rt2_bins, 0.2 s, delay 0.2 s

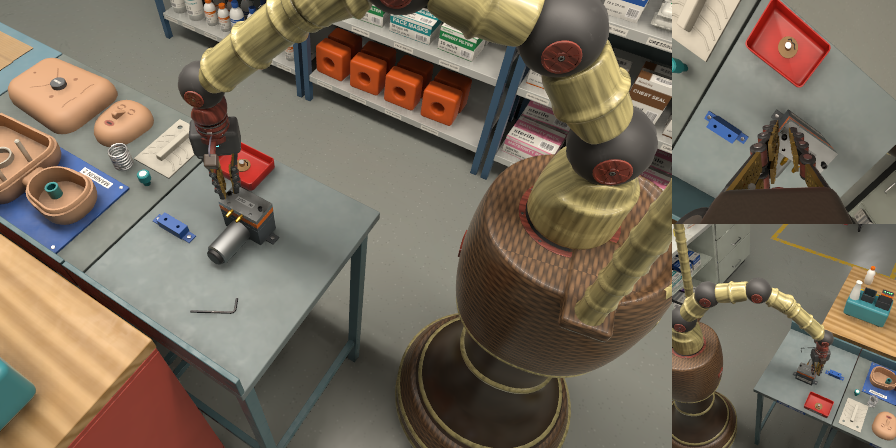R 711 115 113, 0 0 -100, -87 -49 0, 16. Base. Camera 197 716 1017, 23 -54 -81, -92 -39 -1

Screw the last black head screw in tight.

0 126 128 134 129 126 153 224 128 128 128
